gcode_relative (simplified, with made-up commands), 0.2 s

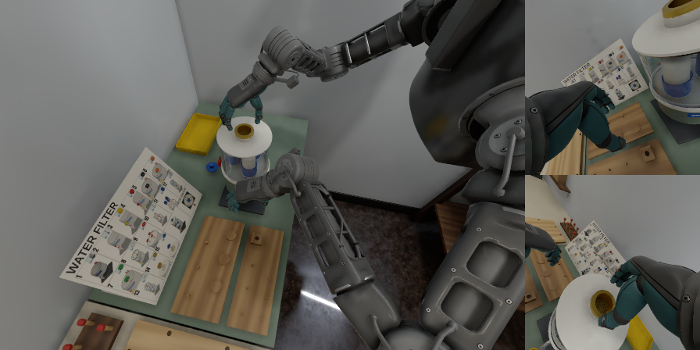R 509 21 1157, 2 1 -100, 88 48 2, 69, tips 15 5 124, 21 88 125, 5 89 126, -12 89 122. L 449 208 1034, 0 0 -100, -100 -9 0, 60, tips 15 -9 125, 21 -84 125, 4 -84 125, -12 -85 122. Base. Camera 374 519 1638, 8 -56 -82, -98 -19 3

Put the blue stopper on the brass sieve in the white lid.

T1 G91 G1 X-0.3 Y-0.5 Z1.4 A0.0 B0.0 C0.0 S68.6
T2 G91 G1 X0.0 Y0.0 Z0.0 A0.0 B0.0 C0.0 S59.9
